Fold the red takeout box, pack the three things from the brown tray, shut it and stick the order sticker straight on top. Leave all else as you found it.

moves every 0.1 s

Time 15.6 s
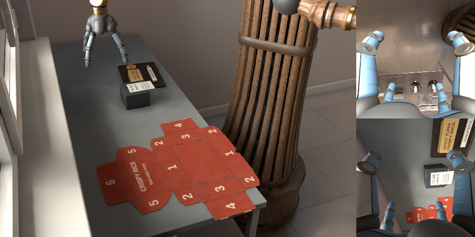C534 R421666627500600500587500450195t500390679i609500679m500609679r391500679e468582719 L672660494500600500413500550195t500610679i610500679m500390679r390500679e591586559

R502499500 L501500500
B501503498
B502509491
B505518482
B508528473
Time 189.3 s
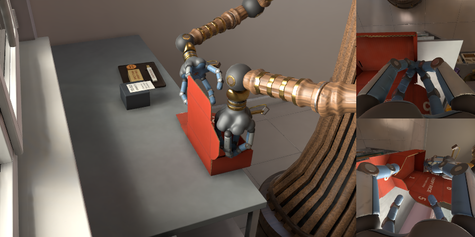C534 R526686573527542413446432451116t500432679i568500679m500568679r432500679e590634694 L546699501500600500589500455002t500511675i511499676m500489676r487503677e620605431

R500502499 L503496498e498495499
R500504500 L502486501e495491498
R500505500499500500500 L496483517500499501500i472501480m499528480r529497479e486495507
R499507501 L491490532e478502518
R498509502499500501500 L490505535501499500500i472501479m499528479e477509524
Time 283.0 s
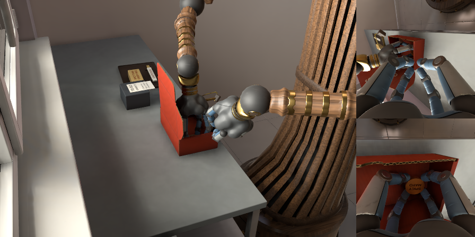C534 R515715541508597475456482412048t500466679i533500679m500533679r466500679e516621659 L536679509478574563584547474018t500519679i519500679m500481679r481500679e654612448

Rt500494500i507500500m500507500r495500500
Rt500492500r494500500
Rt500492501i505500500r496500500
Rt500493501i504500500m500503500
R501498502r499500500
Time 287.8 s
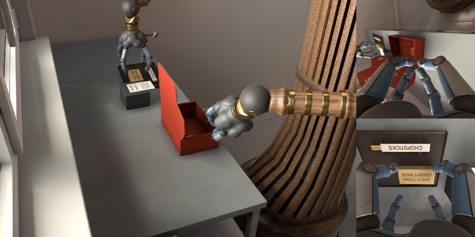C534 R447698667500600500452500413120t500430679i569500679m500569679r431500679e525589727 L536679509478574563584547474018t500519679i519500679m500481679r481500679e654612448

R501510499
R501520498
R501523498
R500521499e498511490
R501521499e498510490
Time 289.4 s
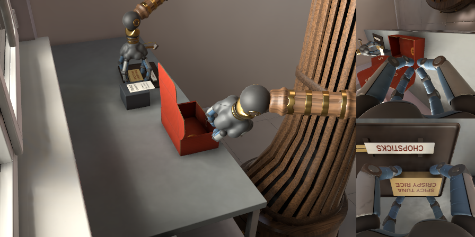C534 R447713667500600500452500413101t500440679i561500679m500561679r439500679e524597722 L536679509478574563584547474018t500519679i519500679m500481679r481500679e654612448

Rt500505500i494500500m500495500r506500500
Rt500505500i494500500m500495500r506500500
Rt500505500i494500500m500495500r506500500
Rt500505500i494500500m500495500r506500500
Rt500505500i494500500m500495500r506500500
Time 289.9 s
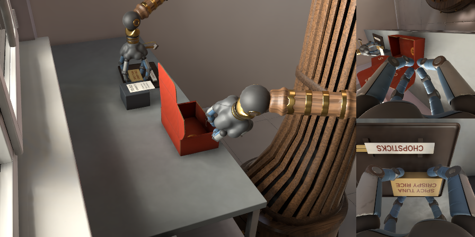C534 R447713667500600500452500413087t500447679i553500679m500554679r447500680e524597722 L536679509478574563584547474018t500519679i519500679m500481679r481500679e654612448

Rt500500499i499500500m500495500r501500500
Rt500503499i495500499m500495499r506499498
Rt500507498i490501497m501491497r512499496
Rt500512497i484501495m501486496r517499495
Rr515498495
Ri487503496m503488497r514496496
Ri489505497r513494496
hold
Ri489506497m504490497r513493496
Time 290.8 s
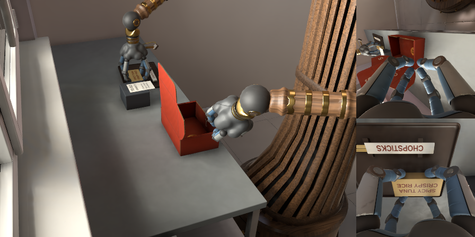C534 R447713667500600500452500413078t500451678i548498678m498548678r452503678e524597722 L536679509478574563584547474018t500519679i519500679m500481679r481500679e654612448

hold
R501497500m505490497r513492496
R501487500
R501474500
R501462500i489507497r513491496
R502456500e498476510
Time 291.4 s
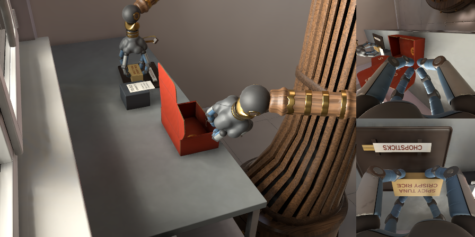C534 R447705666500600500451500413077t500451678i547498678m498548678r452502678e525592725 L535679509478574563584547474018t500519679i519500679m500481679r481500679e654612448

R502461500e498479508
R501471501m507490497r513491496e497485504
R501485500
hold
hold
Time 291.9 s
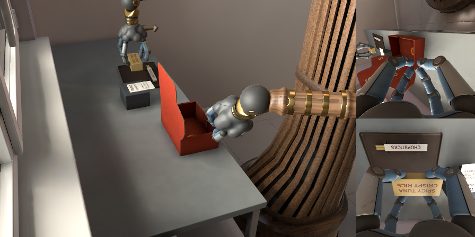C534 R447690667500600500451500413077t500451678i547499678m498548678r452501678e524585729 L536679509478574563584547474018t500519679i519500679m500481679r481500679e654612448

hold
R501498500
R505497495i490508497m507491497r512491496
R513497486
R522497476500499500500
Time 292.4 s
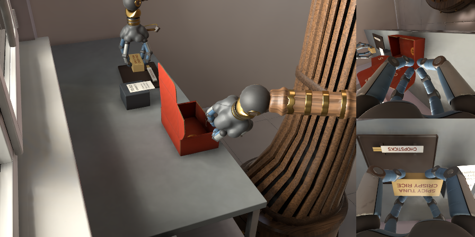C534 R451690662500600500452500412077t500451678i547499678m498547678r452501678e525585729 L536679509478574563584547474018t500519679i519500679m500481679r481500679e654612448

R530496468e498500497
R534496464500499500500m508491497e496500495
R535496462500498500500e495502493
R535496462e494504491
R535495463e493505489
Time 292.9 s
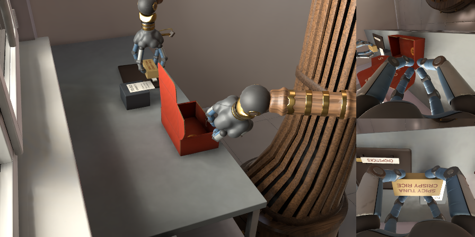C534 R469688642499600501454500411076t500451678i547499678m498547678r453500678e523586727 L536679509478574563584547474018t500519679i519500679m500481679r481500679e654612448

R535496463499499499500e492506487
R535496462e490507483
R535496463500499500500e490508482
R535496462500498500500m509491497e489508480
R533496462e488509476
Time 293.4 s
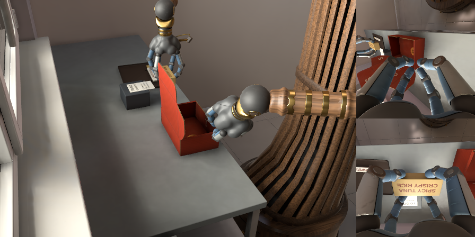C534 R486686623499600500456500410076t500451678i547499678m499547678r453500678e518589719 L536679509478574563584547474018t500519679i519500679m500481679r481500679e654612448

R531497460500499499500e486510472
R529497458e485510468
R527498457499499500500e486511464
R523498455e486511461
R520499454e486511456
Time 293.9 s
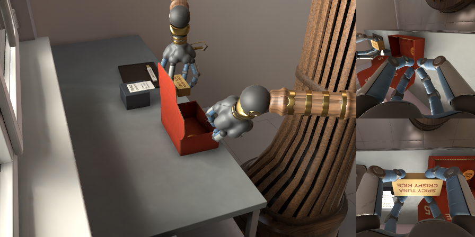C534 R502686596499600500457500410076t500451678i547499678m499547677r453500678e511595701 L536679509478574563584547474018t500519679i519500679m500481679r481500679e654612448

R517500453e487510454
R515501452
R514501452
R513501452
R508511462e498508459
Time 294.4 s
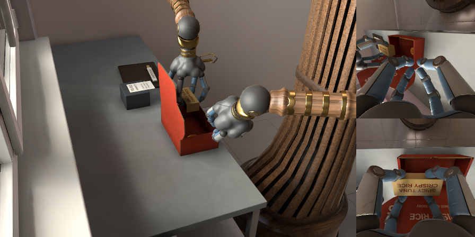C534 R510687569500600500457500410076t500452678i547499678m499547677r453500678e505600674 L536679509478574563584547474018t500519679i519500679m500481679r481500679e654612448

R500526479e502511474
R495534495e506515489
R494534505e507515498
R494528507
R497523506
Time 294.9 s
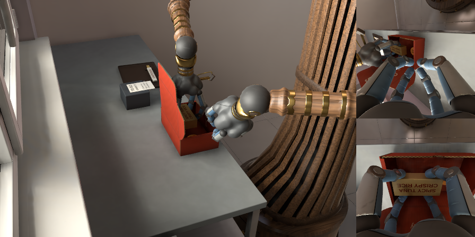C534 R507704567500600500457500410076t500452678i547499678m499547677r453500678e508607668 L536679509478574563584547474018t500519679i519500679m500481679r481500679e654612448

R499519503
R500516501
R502514498
R502511496
R502507497500500500500
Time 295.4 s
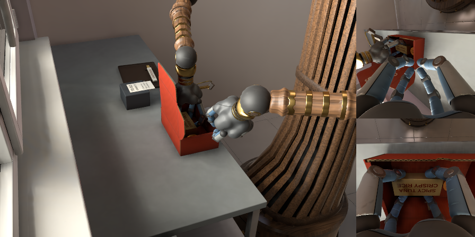C534 R507713565500600500457500410076t500452678i547499678m499547677r453500678e510612666 L536679509478574563584547474018t500519679i519500679m500481679r481500679e654612448

hold
R501500501
hold
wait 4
R500499502
hold
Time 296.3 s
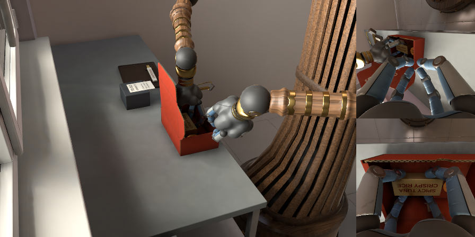C534 R507713565500600500457500410076t500452678i547499678m499547677r453500678e511612665 L536679509478574563584547474018t500519679i519500679m500481679r481500679e654612448

hold
Rt500509497
hold
Rt500507498i492504498m504494498r508496498
Rt500502499i497502499m502498499r503498499
Rt500499500i501500500m500501500r499500500
Rt500498500r499499500
Rt500498500i502501500m501502500r498499500
Rt500498500i503501500m501502500r498499500
Rt500497500i503501500m501503500r498498500
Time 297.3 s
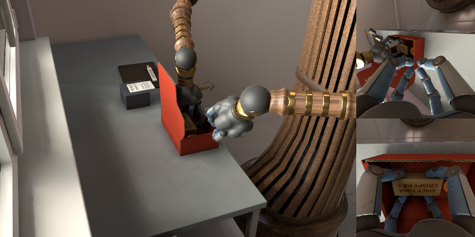C534 R507713565500600500457500410083t500448678i551499678m499551678r450501678e511612665 L536679509478574563584547474018t500519679i519500679m500481679r481500679e654612448

Rm501502500r498498500
R501498501t500499500
R502488499t500501500e496493497
R504477498e493488498
R506468499r501501500
R506464503t500499500i501500500r499500500
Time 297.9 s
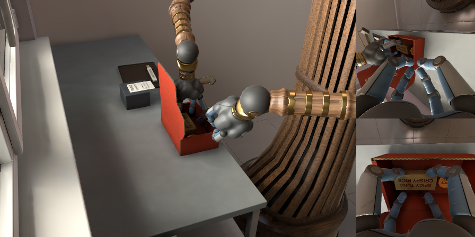C534 R508707565500600500457500410085t500448678i552499678m499552678r448500678e508608666 L536679509478574563584547474018t500519679i519500679m500481679r481500679e654612448

R505463514i502501500m500501500r498500500
R502465527t500498501m501502501e494482525
R496475539i502501501e497483535
R489486547r499500501e503488542
R487492550e507490545
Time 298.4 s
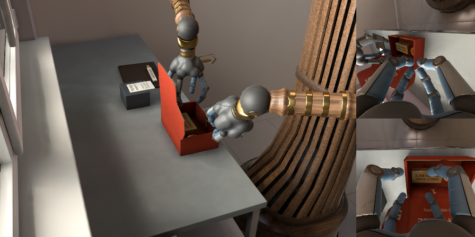C534 R508690577499600499457499410089t500446679i554500679m500554679r447500678e507600683 L536679509478574563584547474018t500519679i519500679m500481679r481500679e654612448

R486493550m500501500e508488544
R486494550e510488543
R485495550t500503500i497500500m500498500r503500500e512487541
R484497549t500509500i491500500m500492500r509500500e514488539
R483498549501501500500t500512500i488500500m500488500r512500500e515488537
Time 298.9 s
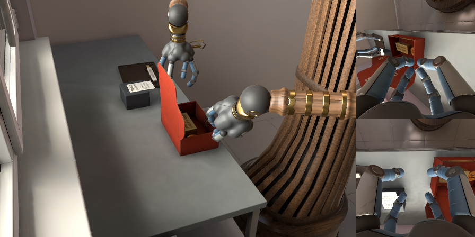C534 R499686607500600499457499410083t500449679i551500679m500552679r449500679e514593709 L536679509478574563584547474018t500519679i519500679m500481679r481500679e654612448

R482499548t500502499i497500499m500498499r503500499e516489535
R481500548500501500500t500505498i492500497m500492498r509500497e517489532
R481502548t500503500i497500500m500496500r503500500e517490529
R480503547501501500500t500502500i497500500m500497500r503500500e517491527
R479503547501502500500t500505499i493500498m500494498r507500498e516491524
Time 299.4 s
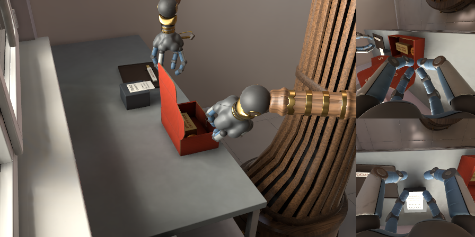C534 R490687631500600500456500410065t500458678i542500678m500542678r458500678e525587728 L536679509478574563584547474018t500519679i519500679m500481679r481500679e654612448

R480502546t500499500i501500500m500501500r500500501e516491522
R480502546500501500500t500503499i496500499m500496499r504500499e516492520
R480503547t500499501i503500502m500502502r496500501e516492519
R480503547500502501500t500501500i499500500m500499500r502500499e515495516
R480503546t500504499i493500498m500494498r507500498e514496514
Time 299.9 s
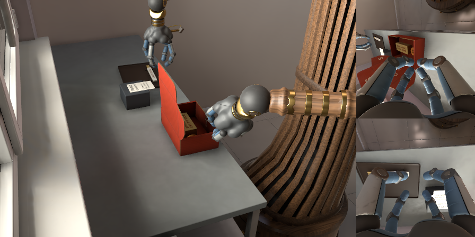C534 R478689657500600499454500411062t500459678i540500678m500540678r461500678e535583740 L536679509478574563584547474018t500519679i519500679m500481679r481500679e654612448

R480502546501501500500t500499501i502500501m500501501r498500501e511495511
R480503546501501500500e509496509
R482510542i505500502e508502506
R485517535500501501500e505507502
R492522520
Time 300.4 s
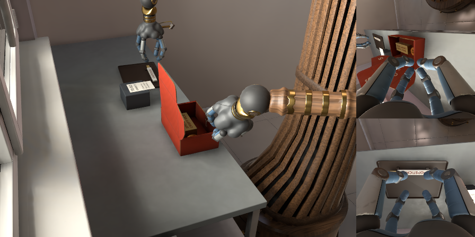C534 R467693682500600500452500412063t500459679i541500679m500541679r459500679e540582745 L536679509478574563584547474018t500519679i519500679m500481679r481500679e654612448

R498523507
R501514499
R501503499
hold
hold
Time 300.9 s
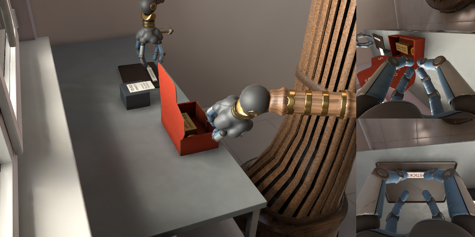C534 R465701685500600500451499413063t500458679i541500679m500541679r459500679e541586744 L535679509478574563584547474018t500519679i519500679m500481679r481500679e654612448

hold
hold
R501499499
hold
R501499499
hold
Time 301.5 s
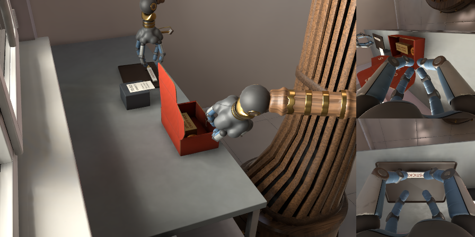C534 R465701685499600500451499413063t500458679i541500679m500541679r459500679e541586744 L535679509478574563584547474018t500519679i519500679m500481679r481500679e654612448

hold
R502510500t500503500i497500500m500497500r502500500
R503521500t500505500i495500500m500495500r504500500
R503524500t500505500i495500500m500495500r505500500
R502522501t500502499i497500499m500498499r502500499e496511492
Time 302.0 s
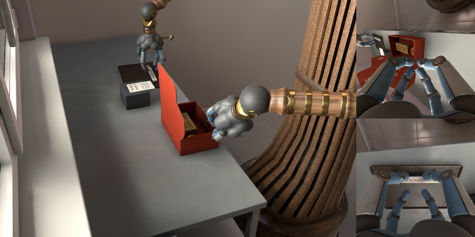C534 R466710685500600500451499413054t500463679i537500679m500537679r463500679e541591742 L535679509478574563584547474018t500519679i519500679m500481679r481500679e654612448

R501521500t500505499i493500498m500493498r507500498
R501518500t500501500i498500500m500498500r501500500
R501510499t500503499i495500499m500495499r504500499
Rt500498501i502500501m500502501r498500501
hold
Rt500501501i499500501m500500501r500500501
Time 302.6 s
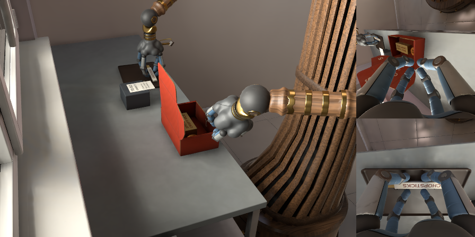C534 R465716685499600500451499413048t500465678i533500678m500533678r466500678e540595739 L536679509478574563584547474018t500519679i519500679m500481679r481500679e654612448

Rt500505500i496500501m500496501r503500501
Ri495500500r504500500
Rt500505500i494500500m500495500r505500500
Rt500505500i494500500m500494500r505500500
Rt500505500i495500500m500494500r505500500
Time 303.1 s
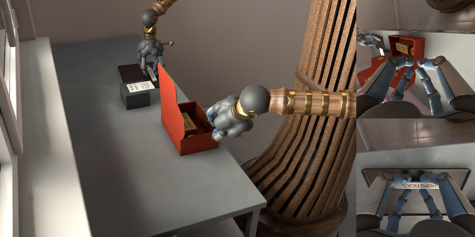C534 R465716685499600500451499413037t500472679i528500679m500529679r470500679e540595739 L536679509478574563584547474018t500519679i519500679m500481679r481500679e654612448

Rt500505500i499500500m500499500r505500500
Rt500501499i497500498m500496498r502500499
Rt500504498i492501496m501492496r506499497
Rt500506496i487501494m501487494r510499495
Rt500508496m502487494r511499494
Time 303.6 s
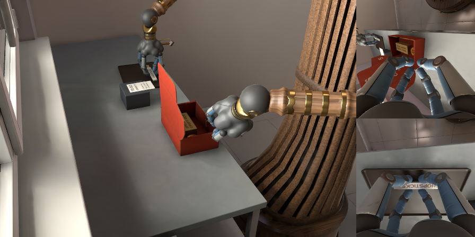C534 R465716685499600500451499413031t500475678i524498678m498525678r473501678e540595739 L536679509478574563584547474018t500519679i519500679m500481679r481500679e654612448

Ri490503495m503489495r510498495
Ri491505496m504491496r508496496
Rm505491496r507495497
Ri491506496r508494497
hold
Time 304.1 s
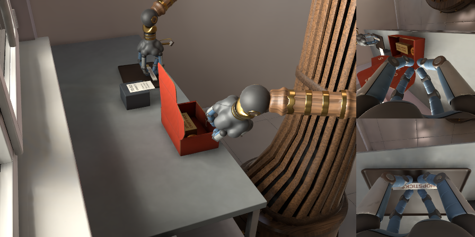C534 R466716685499600500451499413028t500476678i523498678m498524678r475502677e540595739 L536679509478574563584547474018t500519679i519500679m500481679r481500679e654612448

R501497500
R501487500i491506496m506491495r508493496
R501475500
R502463500
R502456500i491507496m507491496r508492496e498474509
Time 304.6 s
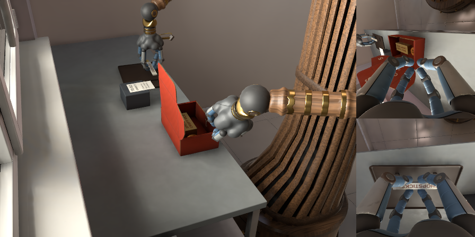C534 R466709685499600500451499413028t500476678i523498678m498524678r475502677e541590743 L535679509478574563584547474018t500519679i519500679m500481679r481500679e654612448

R501461500
R501471500
R500484500i491508495m508491496
hold
hold
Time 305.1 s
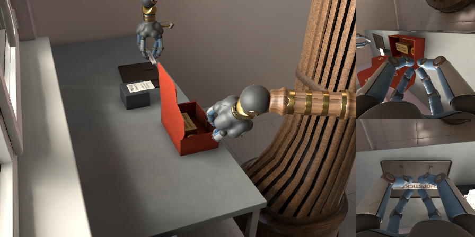C534 R466693685499600500451499413029t500476678i523498678m498524678r475502677e542582746 L536679509478574563584547474018t500519679i519500679m500481679r481500679e654612448

hold
R507498488
R513496474
R518495462500499500500e487499490
R520495456
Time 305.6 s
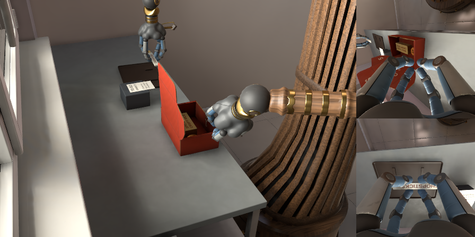C534 R470692675499600500452499412029t500476678i523498678m498524678r475502677e539582744 L536679509478574563584547474018t500519679i519500679m500481679r481500679e654612448

R522494453500499500500
R522494452500499500500
R522494451500498499500e480505480
R523495452e479505478
R523495452500499500500
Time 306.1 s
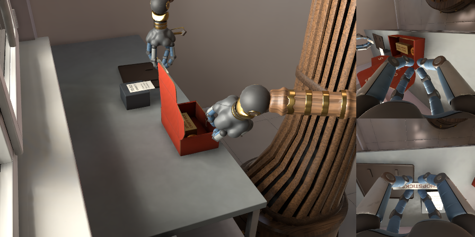C534 R482689648500600500454500411029t500476678i523498678m498524678r475502677e530585735 L536679509478574563584547474018t500519679i519500679m500481679r481500679e654612448

R523494452
R522494452499499500500
R522495452499498500500e479508469
R522495452
R521495452500499500500
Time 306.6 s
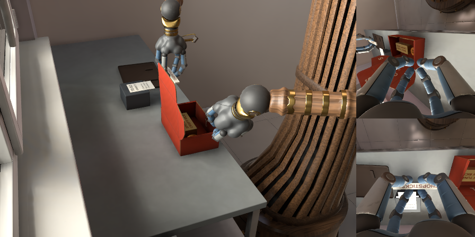C534 R494687621499600500456500410029t500476678i523498678m498524678r475502677e519590719 L536679509478574563584547474018t500519679i519500679m500481679r481500679e654612448

R520496452500499499500
R519497452e480509458
R518498451499499500500e482509456
R517499450e484509454
R516500450
